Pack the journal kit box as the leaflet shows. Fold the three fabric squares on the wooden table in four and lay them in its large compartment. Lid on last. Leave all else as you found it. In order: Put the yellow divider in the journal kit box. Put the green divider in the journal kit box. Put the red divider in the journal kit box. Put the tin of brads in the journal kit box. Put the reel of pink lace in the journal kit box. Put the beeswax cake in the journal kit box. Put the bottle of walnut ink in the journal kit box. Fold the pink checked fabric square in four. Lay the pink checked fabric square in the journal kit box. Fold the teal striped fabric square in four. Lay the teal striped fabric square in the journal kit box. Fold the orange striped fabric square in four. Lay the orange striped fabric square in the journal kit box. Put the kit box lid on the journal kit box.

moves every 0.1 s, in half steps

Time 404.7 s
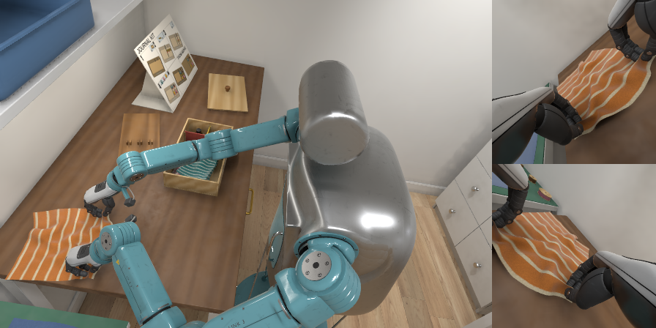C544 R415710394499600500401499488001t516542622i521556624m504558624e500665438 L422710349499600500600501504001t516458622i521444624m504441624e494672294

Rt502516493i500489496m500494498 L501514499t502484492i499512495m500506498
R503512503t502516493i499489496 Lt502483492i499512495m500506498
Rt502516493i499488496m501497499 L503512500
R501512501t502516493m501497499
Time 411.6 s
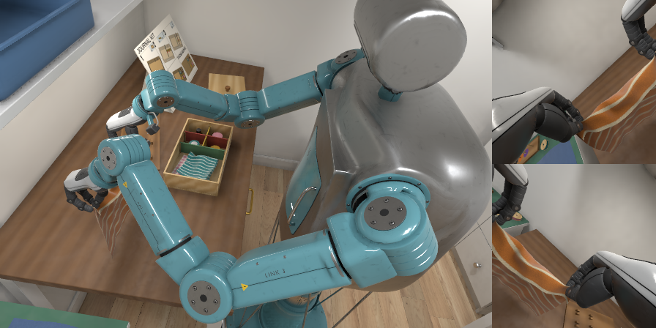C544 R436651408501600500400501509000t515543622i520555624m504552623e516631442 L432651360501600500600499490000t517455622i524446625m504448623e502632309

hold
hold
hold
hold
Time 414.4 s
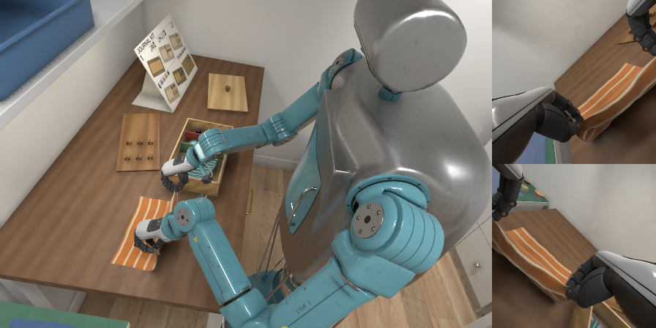C544 R469689408500600500400500509000t515543622i520555624m504552623e547654453 L465689357500600500600500490000t517455622i524446625m504448623e531654297

R541536497 L539536495
R541536497 L538536497e528508484
R538536497 L540536498
R538536497 L538536497
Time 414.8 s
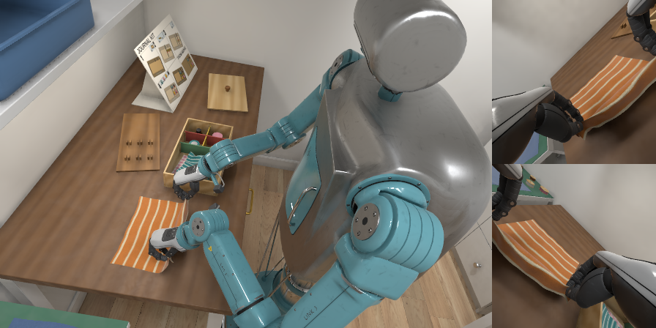C544 R478697407500600500400500509000t515543622i520555624m504552623e555657454 L473697357500600500600500490000t517455622i524446625m504448623e538656293

R539534495 L538534497
R541530497 L541530497
R538526497 L539526495
R534520498 L535520497
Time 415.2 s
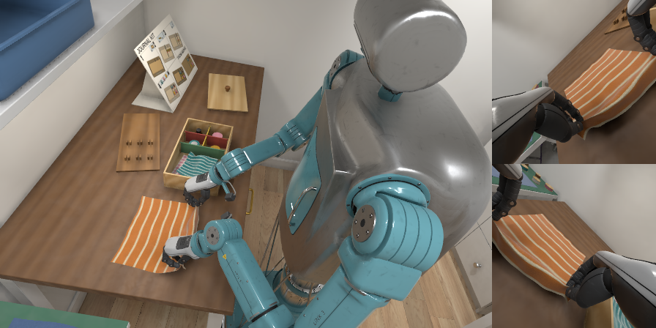C544 R486703406501600500400500509000t515543622i520555624m504552623e562659455 L481703356500600500600500490000t517455622i524446625m504448623e545657291

R530514497 L528514499
R521508498 L520508499
R513504498 L513506498
hold
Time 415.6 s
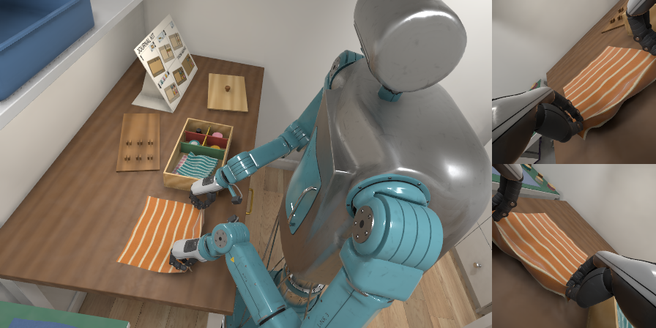C544 R490704406500600500400500509000t515543622i520555624m504552623e566659456 L485705355500600500600500490000t517455622i524446625m504448623e548658290

hold
L500500500
hold
hold
R500502500t503516493i500488495m500498499 Lt501484493i496513495m501503499
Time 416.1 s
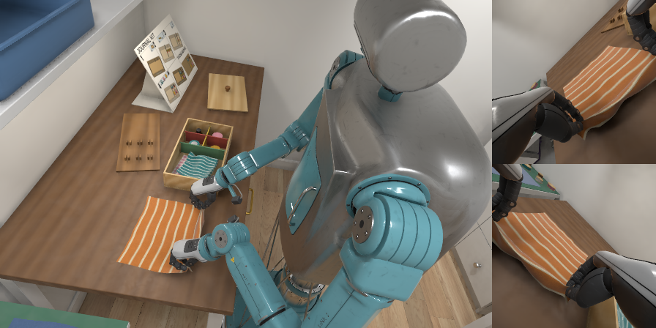C544 R490704406501600500400500509000t515543622i520555624m504552623e566659456 L485705355500600500600500490000t517455622i524446625m504448623e548658290

R500504500499500501500t502505498i501496498m500503501 L501500501t500496498i497504498m501497501
R501504501t501491501i501506500m500510502 L501502501t499510501i498494500m500490502
R501504501t500486502i501509501m500512502e497498506 L503502500t499515502i499491500m500488502
Rt500485502i500509501 Lt500516502i499490500m500490501
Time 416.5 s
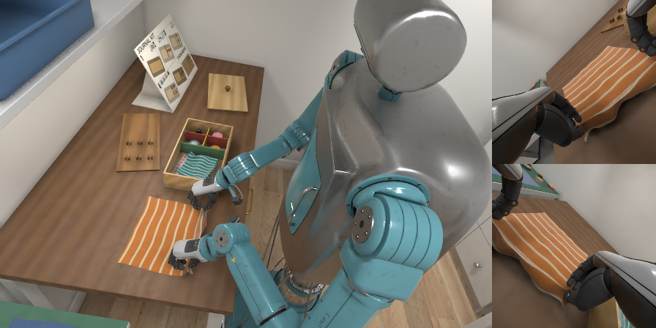C544 R490705406500600500400500509013t515534623i521562625m504562625e566659457 L486705355500600500600500490012t515466624i521439625m504438625e549658290

Rt500492502i500505501 Lt500509502i500494501m500495501
Lt500503500i500498500m500499500
hold
Lt500499500i500501500
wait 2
R501496501t500495500i500505500m500505500 L500496500t500506500i500494500m500494500
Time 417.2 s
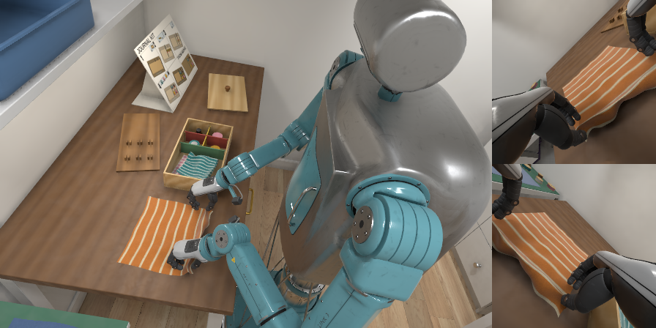C544 R490705406500600500400500509021t515529625i521565625m504565625e566659457 L486705355500600500600500490020t515471625i521436625m504436625e549658290

R503490500i500506500m500506500 L503490500
R504480501 L503482500
R504472501i500502500m500502500 L504474498
R501466501 L500468497499500499500
